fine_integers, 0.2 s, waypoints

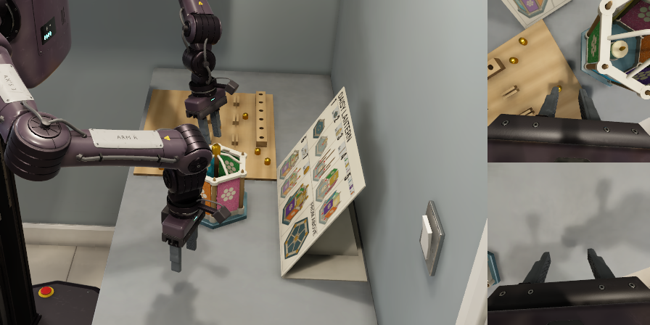R 481 -231 96, -1 0 -100, -19 -98 0, 64. L 443 207 117, 19 -8 -98, -43 -90 -1, 34. Base. Camera 768 -1345 1123, -13 82 -57, 98 18 4
48107,-23114,9563,-31247,3061,109,6354,44313,20707,11693,30101,-6789,3213,3361,0,0,0

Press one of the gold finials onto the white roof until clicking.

48122,-23116,9541,-31237,3061,118,6354,43905,22482,8608,30268,-5580,3773,3361,0,2,2
